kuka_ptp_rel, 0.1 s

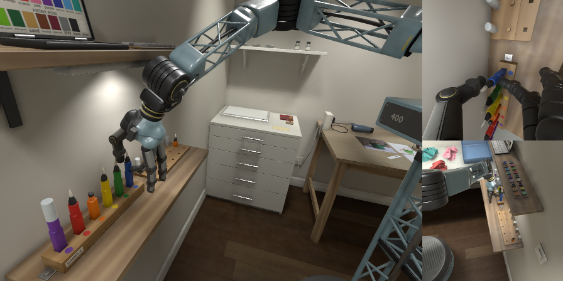R joints 46 75 63 99 72 -53 78, 862 -93 115, 44 -13 -89, -86 23 -46, 27, tips 0 -26 176, 30 104 172, 0 24 178, -30 100 174. Torso joints 695. Base. Camera 643 451 443, -3 -91 -41, -100 0 7

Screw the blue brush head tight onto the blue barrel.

PTP_REL {A1 -0.18, A2 -0.62, A3 -0.55, A4 0.08, A5 0.37, A6 0.77, A7 -8.25}
GRIP(25.8)
SET_thumb({thumb_x 0.0, thumb_y 1.5, thumb_z 0.1})
SET_index({index_x 0.0, index_y 5.3, index_z -4.8})
SET_middle({middle_x 0.0, middle_y -1.0, middle_z 0.0})
SET_ring({ring_x 0.0, ring_y 7.9, ring_z -5.8})
SET_torso({t1 -1.5})
